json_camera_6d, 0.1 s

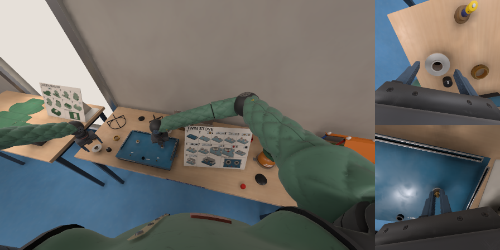R -183 147 905, 0 66 75, 98 -14 13, 12. L -683 154 919, 0 65 76, 64 -58 50, 84. Base. Head -4 49. Camera 859, 1 -65 -76
{"right": {"position": [-0.183, 0.147, 0.905], "rotation": [-0.191, -0.740, 0.645, 0.982, -0.142, 0.128], "gripper": 0.012}, "left": {"position": [-0.683, 0.154, 0.919], "rotation": [-0.765, -0.489, 0.419, 0.644, -0.582, 0.496], "gripper": 0.084}, "base": [0.000, 0.000, 0.000], "head": [-0.068, 0.848]}

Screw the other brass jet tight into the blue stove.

{"right": {"position": [-0.184, 0.147, 0.905], "rotation": [-0.192, -0.739, 0.646, 0.981, -0.143, 0.128], "gripper": 0.027}, "left": {"position": [-0.683, 0.154, 0.919], "rotation": [-0.765, -0.489, 0.419, 0.644, -0.582, 0.497], "gripper": 0.084}, "base": [0.000, 0.000, 0.000], "head": [-0.067, 0.847]}
